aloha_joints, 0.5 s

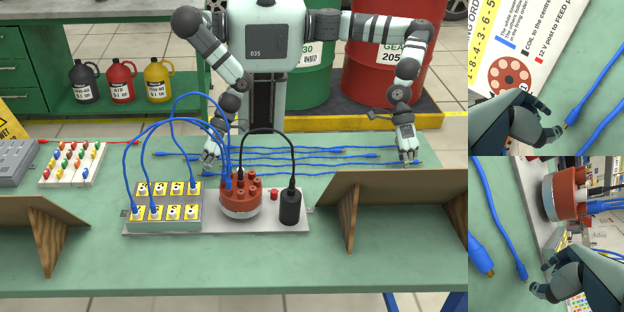R joints 118 9 41 111 70 24 -1, 507 -199 48, 0 -50 -87, 100 -1 1, 14, tips 13 21 104, 13 58 105, 5 37 62, -9 34 55. L joints 98 74 76 107 55 28 -68, 507 401 48, 0 20 -98, -100 0 0, 13, tips 13 -21 104, 12 -58 105, 5 -36 62, -8 -34 55. Torso joints 694. Base. Camera 1477 -88 856, -78 -2 -63, -1 100 -2
[1.703, 1.298, 1.332, 1.875, 0.959, 0.486, -1.190, 0.17, 0.013, -0.021, 0.104, 0.012, -0.058, 0.105, 0.005, -0.036, 0.062, -0.008, -0.034, 0.055, 2.068, 0.149, 0.715, 1.942, 1.224, 0.412, -0.013, 0.17, 0.013, 0.021, 0.104, 0.013, 0.058, 0.105, 0.005, 0.037, 0.062, -0.009, 0.034, 0.055, 0.694, 0.000, 0.000, 0.000]

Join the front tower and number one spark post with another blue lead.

[1.658, 1.262, 1.296, 1.894, 0.914, 0.545, -1.146, 0.17, 0.014, -0.021, 0.104, 0.012, -0.058, 0.105, 0.005, -0.036, 0.062, -0.008, -0.034, 0.055, 2.006, 0.125, 0.690, 1.910, 1.193, 0.453, -0.016, 0.17, 0.013, 0.021, 0.105, 0.012, 0.059, 0.105, 0.005, 0.037, 0.062, -0.009, 0.034, 0.055, 0.694, 0.000, 0.000, 0.000]
